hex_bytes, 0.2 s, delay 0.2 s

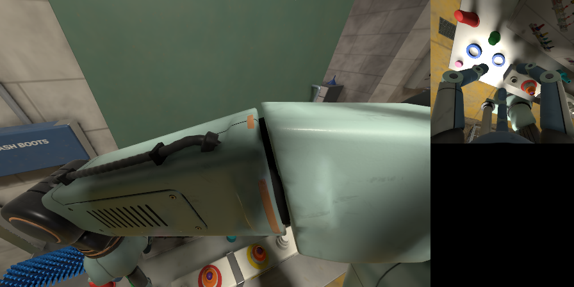R -174 406 107, 1 100 0, 94 -1 34, 56, tips 0 -36 147, 32 18 147, -31 18 146. Base. Camera 574, 0 56 83, 100 0 0

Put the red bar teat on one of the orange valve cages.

8CC5F189F7FD804788994800800800800800800800800800800800800
